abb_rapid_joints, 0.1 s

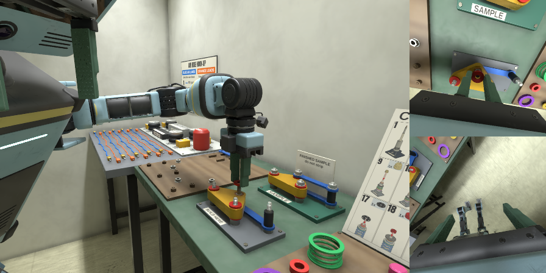R joints 161 39 -83 106 -52 109 -104, 398 -169 311, 0 0 -100, 0 -100 0, 110. L joints 128 34 -85 86 93 -97 85, 588 192 83, 0 0 -100, 56 -83 0, 27. Torso joints 286. Base. Camera 558 -380 317, -9 97 -22, 100 9 -1
T_ROB_R: MoveAbsJ [161.4,38.9,-82.7,105.8,-52.2,109.1,-104.4], vmax, fine, tool0;
T_ROB_R: g_MoveTo 110.0;
T_ROB_L: MoveAbsJ [128.4,34.0,-85.4,85.5,92.6,-96.7,85.5], vmax, fine, tool0;
T_ROB_L: g_MoveTo 27.1;
Set_torso [286.0];
Set_base [0.0,0.0,0.0];

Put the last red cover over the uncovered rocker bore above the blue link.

T_ROB_L: MoveAbsJ [127.1,34.2,-85.7,85.9,91.7,-95.7,85.6], vmax, fine, tool0;
T_ROB_L: g_MoveTo 0.1;
Set_base [-0.1,0.1,0.0];
